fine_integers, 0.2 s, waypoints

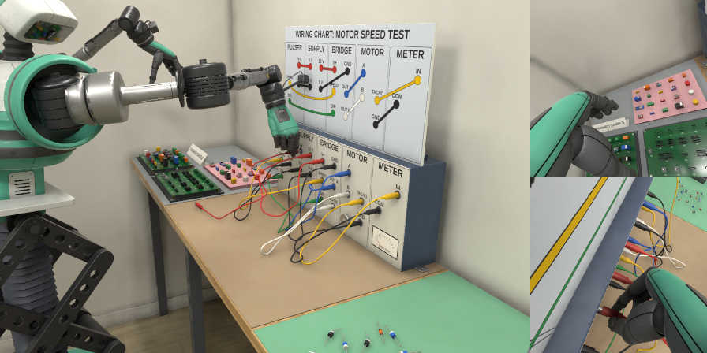R 628 -325 177, 34 22 -92, -37 -86 -34, 0, tips 13 37 124, 16 58 126, 6 44 65, -10 41 58, -21 41 53. L 511 113 354, 0 0 -100, -100 0 0, 96, tips 15 12 123, 21 -106 124, 4 -106 125, -13 -107 122, -28 -104 102. Base. Camera -320 -1164 510, 67 67 -31, 70 -71 -1
62750,-32533,17665,-27461,6267,-4110,0,1347,3744,12429,1578,5754,12591,641,4393,6521,-955,4105,5784,-2128,4146,5253,51130,11318,35356,22210,-22213,75,9600,1510,1198,12309,2107,-10569,12422,399,-10624,12529,-1252,-10686,12156,-2814,-10441,10220,0,0,0

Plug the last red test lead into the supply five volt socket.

63460,-32770,17663,-27492,6164,-4198,72,1966,6559,11101,2177,2784,11103,641,4493,6321,-958,4155,5649,-2128,4146,5053,51124,11193,35381,22211,-22210,6,9600,1509,1198,12309,2107,-10569,12422,399,-10623,12529,-1252,-10686,12156,-2814,-10440,10220,-28,5,-3
